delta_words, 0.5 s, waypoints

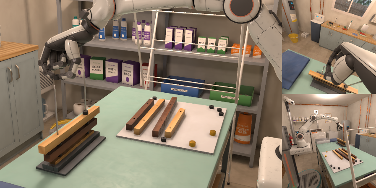R -267 353 1078, -13 94 -32, -93 0 37, 6, tips 25 47 155, 26 84 156, 9 64 89, -14 61 79, -31 60 72. Base. Camera 664, 1 34 94, 100 -2 0

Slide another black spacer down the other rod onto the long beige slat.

R left 6 down 19 near 16 tipaway 0 close 6t500506497i501492496m500500500r499500500l501500500 B500500500
